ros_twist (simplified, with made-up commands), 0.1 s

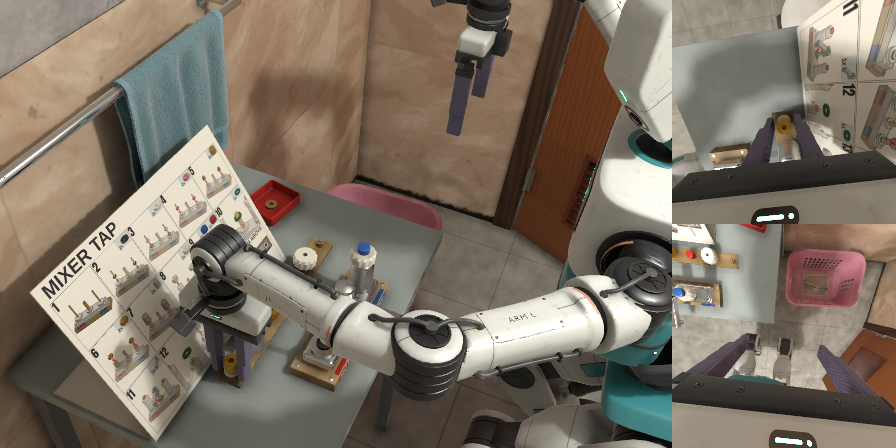R 389 -86 269, 0 0 -100, 0 -100 0, 128. L 560 448 32, 0 0 -100, 100 4 0, 36. Camera 167 950 942, 30 -66 -69, -89 -45 4

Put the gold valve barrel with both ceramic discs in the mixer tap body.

right_twist: {linear: {x: 0.000, y: 0.000, z: 0.000}, angular: {x: 0.00, y: 0.00, z: 0.00}}
right_gripper: {position: 0.128}
left_twist: {linear: {x: 0.000, y: 0.000, z: 0.000}, angular: {x: 0.00, y: 0.00, z: 0.00}}
left_gripper: {position: 0.000}
